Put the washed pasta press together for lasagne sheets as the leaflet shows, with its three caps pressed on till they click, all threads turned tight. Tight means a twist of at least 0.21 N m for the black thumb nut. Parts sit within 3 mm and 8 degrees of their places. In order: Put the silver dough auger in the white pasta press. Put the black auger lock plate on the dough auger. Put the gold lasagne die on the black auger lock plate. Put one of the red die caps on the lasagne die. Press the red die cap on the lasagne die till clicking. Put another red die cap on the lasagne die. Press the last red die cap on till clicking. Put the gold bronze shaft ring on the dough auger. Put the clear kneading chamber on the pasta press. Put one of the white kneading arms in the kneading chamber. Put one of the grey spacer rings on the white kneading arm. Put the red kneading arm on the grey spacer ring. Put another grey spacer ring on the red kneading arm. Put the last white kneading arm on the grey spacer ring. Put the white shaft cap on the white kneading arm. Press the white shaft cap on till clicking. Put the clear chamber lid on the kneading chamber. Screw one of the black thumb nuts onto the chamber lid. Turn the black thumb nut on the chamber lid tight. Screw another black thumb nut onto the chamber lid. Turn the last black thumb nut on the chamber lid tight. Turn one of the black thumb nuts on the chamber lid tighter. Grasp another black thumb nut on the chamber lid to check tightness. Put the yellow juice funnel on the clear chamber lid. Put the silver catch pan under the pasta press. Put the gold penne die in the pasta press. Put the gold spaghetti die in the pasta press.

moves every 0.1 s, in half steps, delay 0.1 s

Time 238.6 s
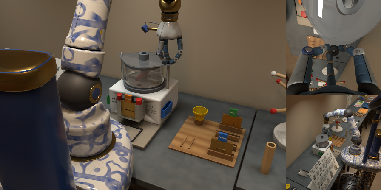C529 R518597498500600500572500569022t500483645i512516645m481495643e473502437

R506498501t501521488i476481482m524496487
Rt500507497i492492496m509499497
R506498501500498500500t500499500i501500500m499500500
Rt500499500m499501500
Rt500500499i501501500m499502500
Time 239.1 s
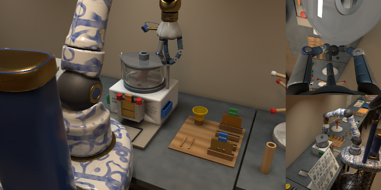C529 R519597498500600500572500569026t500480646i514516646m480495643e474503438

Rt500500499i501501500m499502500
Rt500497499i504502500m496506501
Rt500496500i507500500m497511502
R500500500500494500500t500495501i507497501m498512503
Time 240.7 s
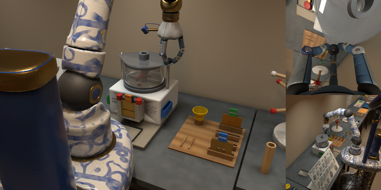C529 R519597497500600500559500581022t500481646i518509646m485509645e474503437

R498498501500522500500
R498498501499518498500
R500498503499512498500
hold
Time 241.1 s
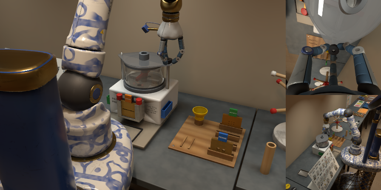C529 R519597497500600500570500571021t500481645i517510645m485509645e474503438

hold
R498498501500518500500
R498498501500538500500
R500498503500546500500
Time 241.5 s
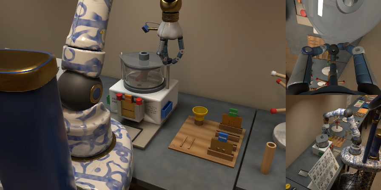C529 R519597497500600500577500564021t500481645i517510645m484508645e473503438

R500498503500542500500
R500498503500538500500
R501498502500532500500
R500498503500518500500
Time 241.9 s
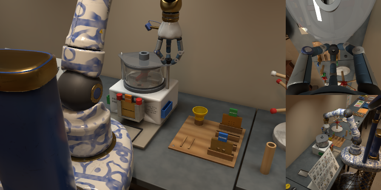C529 R519597497500600500591500542021t500481646i517510645m484508645e473503438

hold
hold
R500498503500520500500
R501498502499540498500
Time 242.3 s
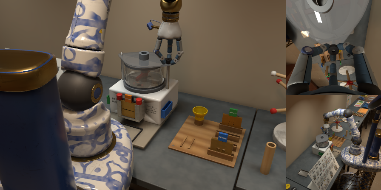C529 R519597497499600500594501533021t500481646i517510645m484508645e472503439

R501498502499546498500
R501498502502542499500
R501498502502538499500
R502498503500532500500
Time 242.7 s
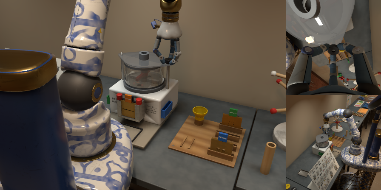C529 R519597497500600500600500503021t500481646i517510645m485508645e471503439

R502498503500520500500
hold
hold
R502498503499518498500
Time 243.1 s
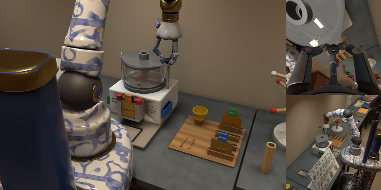C529 R519597497500600500600500491021t500481645i517510645m484508645e471503439

R502498503499538498500
R502498503500546500500
R502498503500544500500
R502498503499538498500m532483475
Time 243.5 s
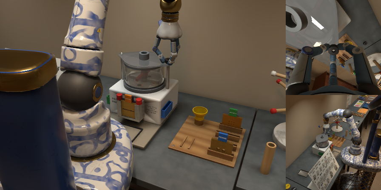C529 R519597497499600500594501467021t500481645i517510645m484508645e470503440

R502498503499532498500
R504498502502518499500
R504498502502506499500
hold
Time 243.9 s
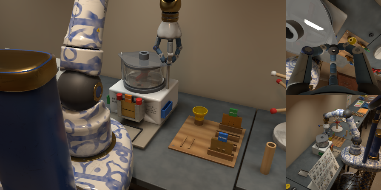C529 R518597497500600500587500451021t500482645i517510645m485509645e470503440

hold
R504498502500520500500
R504498502500540500500
R504498502499546498500
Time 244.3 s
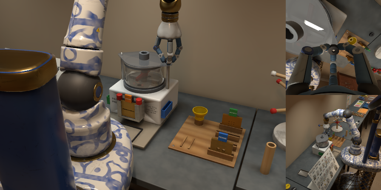C529 R518597497500600500584500446021t500482645i517510645m485509645e470503440

R504498502499542498500
R504498502500538500500
R504498502500532500500t500526485i466482474
R504498502499520498500
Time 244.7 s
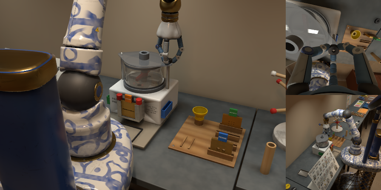C529 R518597497500600500564500423021t500482645i517510645m485509645e469503441

hold
hold
R506498501500520500500
R506498501500538500500
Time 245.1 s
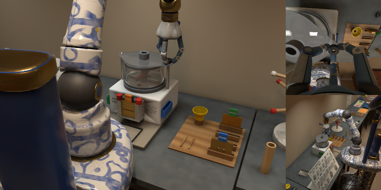C529 R518597497500600500556500417021t500482645i517510645m485509645e468503442

R506498501500544500500
R506498501500544497500
R506498501499538498500
R506498501499532498500
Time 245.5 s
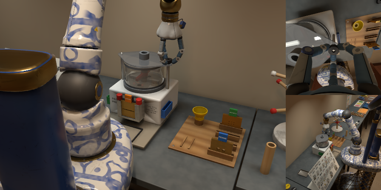C529 R518597497500600500529500404021t500482645i517510645m485509645e467503443

R506498501500520500500
hold
hold
Rt500520490i472486482m525486483
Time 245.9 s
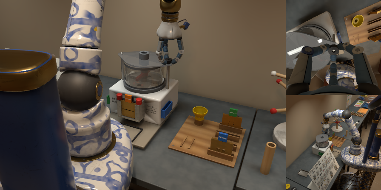C529 R518597498499600500518500402021t500482645i517510645m485509645e467503443

Rt500507497i490495495m509495495
Rt500499500i500500501m499500500
Rt500499500i501500500
R504500499t500499500i501501500m499500500
Rt500499499i502501499m500500499
Rt500497499i503502499m499501499
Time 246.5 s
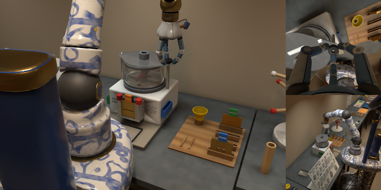C529 R519597498500600500517500402027t500479646i519511646m482511646e467503443

R503500500500492500500i502501500m499501499
R502500499500454500500t500498500
R500500500502412499500
R500500500502388499500m500501500
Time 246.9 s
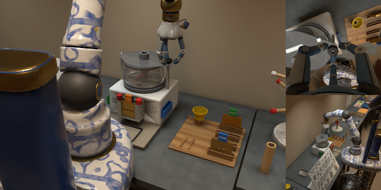C529 R519597497500600500538500408032t500476645i521512646m480512645e468503442

R500500500500382500500m499501500
R500500500500384500500
R500500500500386500500
R499500498501384502500
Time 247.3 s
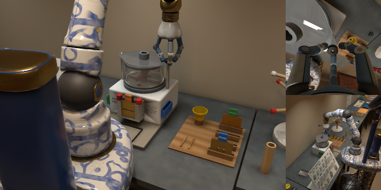C529 R519597498500600500594500467032t500476645i521512646m479513645e470503440

R500500500501384502500t500500501
R500500500500384500500
R497500500500384500500t500500501i502498500m500499501
R497500500500382500500t500498501i503498501m502498501
